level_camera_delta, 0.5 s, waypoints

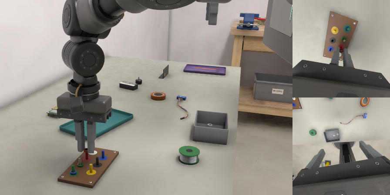R 181 81 910, 0 100 0, 12 0 99, 110. L -129 351 659, 0 100 0, -98 0 22, 13. Camera 393, 1 33 94, 100 -2 0

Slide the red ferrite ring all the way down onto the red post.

R500500500 L500513500500500500494
